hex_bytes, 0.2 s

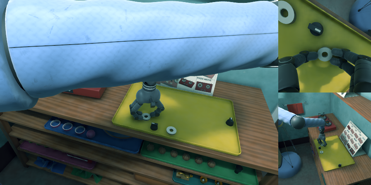R 66 666 663, -1 100 0, -99 -1 -16, 34, tips 0 -29 158, 15 28 160, -15 27 160. Base. Camera 677, 3 61 79, 100 -5 0

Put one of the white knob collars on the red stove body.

7FD8017F7800800800E018008008008007F27FE8007F67F4800800800
